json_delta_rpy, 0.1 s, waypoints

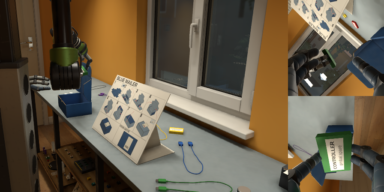R 400 -263 287, 42 0 -91, -31 94 -14, 52, tips 0 -35 145, 12 34 147, -12 34 146. L 369 -102 217, 2 -99 -11, 79 8 -60, 64, tips 0 41 145, 12 -40 147, -12 -40 146. Base. Camera -954 -324 533, 94 -19 -28, -19 -98 2

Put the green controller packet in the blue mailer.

{"right": {"position": {"x": 0.2, "y": -0.1, "z": 0.2}, "rotation": {"roll": -0.4, "pitch": 0.2, "yaw": 0.0}, "grip": 0.30, "thumb": {"thumb_x": 0.0, "thumb_y": 14.2, "thumb_z": -3.0}, "index": {"index_x": 0.0, "index_y": -14.1, "index_z": -2.3}, "middle": {"middle_x": 0.0, "middle_y": -12.4, "middle_z": -2.1}}, "left": {"position": {"x": 0.4, "y": -0.8, "z": -0.3}, "rotation": {"roll": 0.7, "pitch": -0.1, "yaw": -0.5}, "grip": 0.52, "thumb": {"thumb_x": 0.0, "thumb_y": 0.5, "thumb_z": 0.0}, "middle": {"middle_x": 0.0, "middle_y": 0.4, "middle_z": 0.0}}, "base": {"forward": 12.8, "left": -5.3, "turn_left": 8.8}}
